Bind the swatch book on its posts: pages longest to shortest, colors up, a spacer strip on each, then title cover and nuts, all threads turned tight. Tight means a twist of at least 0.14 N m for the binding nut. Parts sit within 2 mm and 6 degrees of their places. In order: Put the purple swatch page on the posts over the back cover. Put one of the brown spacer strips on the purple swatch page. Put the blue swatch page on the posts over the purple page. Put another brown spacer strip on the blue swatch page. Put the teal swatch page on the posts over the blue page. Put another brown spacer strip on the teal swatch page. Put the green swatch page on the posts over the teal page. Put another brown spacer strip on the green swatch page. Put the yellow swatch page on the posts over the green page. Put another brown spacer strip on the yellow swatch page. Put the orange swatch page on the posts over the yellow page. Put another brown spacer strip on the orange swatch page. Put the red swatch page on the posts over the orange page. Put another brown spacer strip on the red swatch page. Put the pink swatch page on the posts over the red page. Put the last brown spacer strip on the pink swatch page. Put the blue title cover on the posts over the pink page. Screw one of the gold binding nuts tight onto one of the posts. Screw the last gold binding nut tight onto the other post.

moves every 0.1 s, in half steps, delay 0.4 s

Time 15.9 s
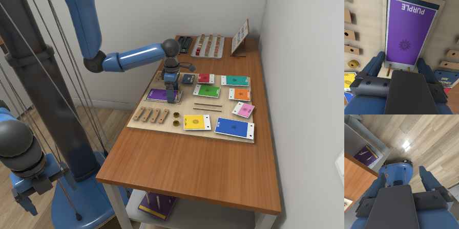C539 R412634333500600500425500434094e354598384 L491649471500600500522500597094e412601470

L498468525
L493484544
L485494565
L479500581
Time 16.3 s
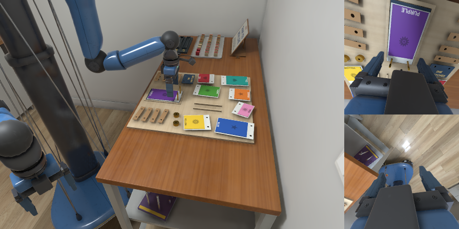C539 R411634333500600500425500434094e354598384 L491639471500600500523500597094e414601470

L472504588
L468506588
L462512588
L457516584
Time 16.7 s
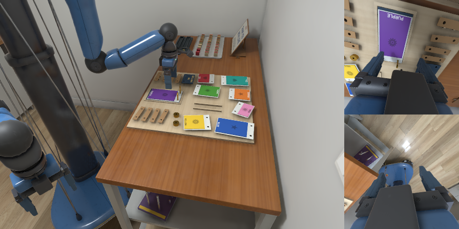C539 R412634333500600500425500434094e354598384 L488637485500600500522500597094e413601469

L452518579
L453518571
L462518553
L473516535
